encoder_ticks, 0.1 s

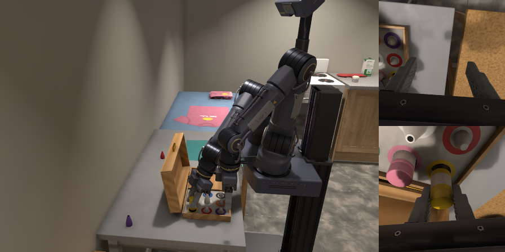R joints -72 82 -22 69 1 29 34, 397 313 59, 35 20 -91, -50 87 0, 28. L joints 70 2 27 120 -22 46 -29, 260 441 181, -1 0 -100, 0 100 0, 70. Torso joints 578. Base. Camera 311 1249 783, 9 -92 -38, -99 -10 0
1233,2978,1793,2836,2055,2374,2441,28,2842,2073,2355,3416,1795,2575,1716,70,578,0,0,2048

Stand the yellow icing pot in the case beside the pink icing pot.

1235,2994,1794,2831,2056,2362,2443,22,2842,2072,2355,3416,1795,2575,1716,70,578,0,0,2048
